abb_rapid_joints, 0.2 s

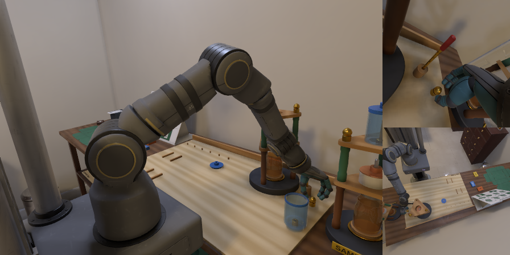R joints 26 53 17 91 -91 28 105, 575 -161 49, 0 0 -100, 72 -69 0, 28, tips 13 18 104, 18 59 105, 4 59 105. Torso joints 568. Base. Camera -95 -416 492, 60 74 -30, 76 -65 -8
MoveAbsJ [25.9,53.3,17.0,91.2,-90.5,27.7,105.1], vmax, fine, tool0;
g_MoveTo 28.3;
Set_thumb [12.7,18.2,104.0];
Set_index [17.6,58.9,105.2];
Set_middle [3.9,59.3,105.0];
Set_torso [567.9];
Set_base [0.0,0.0,0.0];

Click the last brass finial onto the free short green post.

MoveAbsJ [24.6,56.0,15.9,89.6,-92.9,27.4,108.0], vmax, fine, tool0;
g_MoveTo 21.4;
Set_thumb [12.7,21.1,104.0];
Set_index [17.6,53.9,105.2];
Set_middle [3.9,54.3,105.0];
Set_base [0.0,0.1,0.0];
